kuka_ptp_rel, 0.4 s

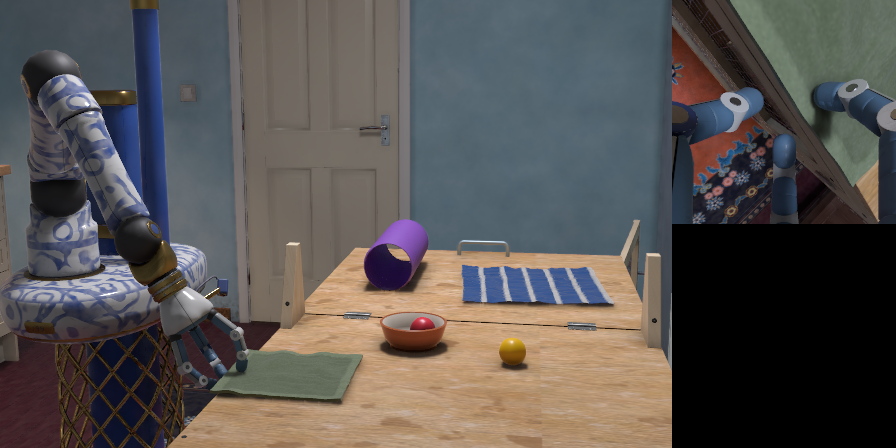R joints -28 43 22 109 46 11 -33, 372 450 0, 1 53 -85, 86 42 27, 39, tips 0 -25 146, 28 16 147, -22 13 146. Torso joints 525. Camera 1616 922 484, -96 -22 -18, -22 98 -2

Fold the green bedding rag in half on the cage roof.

PTP_REL {A1 -4.15, A2 -1.05, A3 -4.23, A4 -1.41, A5 -1.15, A6 2.46, A7 3.40}
GRIP(30.3)
SET_thumb({thumb_x 0.0, thumb_y 4.7, thumb_z 0.0})
SET_middle({middle_x 4.3, middle_y -2.0, middle_z 0.0})
